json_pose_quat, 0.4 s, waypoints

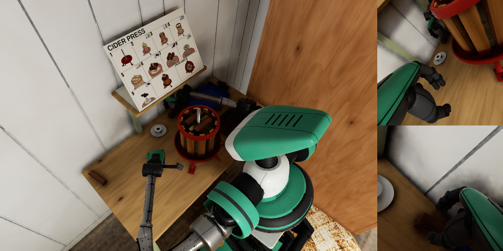R 757 -126 65, 0 -1 -100, 98 18 0, 45, tips 15 17 124, 24 77 125, 6 77 125, -10 40 66, -22 39 59. L 453 206 191, 7 -5 -100, -74 66 -8, 36, tips 14 -21 124, 24 -72 126, 6 -73 126, -10 -40 66, -22 -39 60. Base. Camera -4 471 1168, 43 -42 -80, -71 -70 -1
{"right": {"position": [0.757, -0.126, 0.065], "rotation": [0.005, 0.639, 0.769, -0.004], "gripper": 0.045, "thumb": [0.015, 0.017, 0.124], "index": [0.024, 0.077, 0.125], "middle": [0.006, 0.077, 0.125], "ring": [-0.010, 0.040, 0.066], "little": [-0.022, 0.039, 0.059]}, "left": {"position": [0.453, 0.206, 0.191], "rotation": [0.020, -0.408, 0.912, -0.037], "gripper": 0.036, "thumb": [0.014, -0.021, 0.124], "index": [0.024, -0.072, 0.126], "middle": [0.006, -0.073, 0.126], "ring": [-0.010, -0.040, 0.066], "little": [-0.022, -0.039, 0.060]}, "base": [0.000, 0.000, 0.000]}

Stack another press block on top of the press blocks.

{"right": {"position": [0.757, -0.125, 0.022], "rotation": [0.000, 0.639, 0.769, -0.003], "thumb": [0.015, 0.016, 0.124], "little": [-0.021, 0.039, 0.058]}, "left": {"position": [0.453, 0.205, 0.191], "gripper": 0.037, "thumb": [0.015, -0.020, 0.124], "middle": [0.006, -0.072, 0.126], "little": [-0.021, -0.039, 0.060]}}
